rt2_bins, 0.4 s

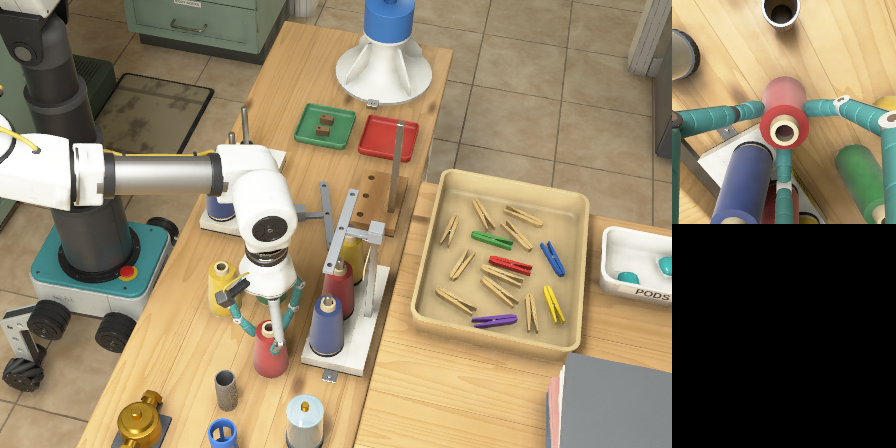R 565 -482 88, 0 0 -100, -45 89 0, 40, tips 0 -27 199, 23 13 199, -22 13 199. Base. Camera 779 -1217 1214, -10 65 -75, 98 19 3

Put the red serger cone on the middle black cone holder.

0 127 129 147 128 128 128 220 128 130 127 126 127 127 130 127 127 128 128 128
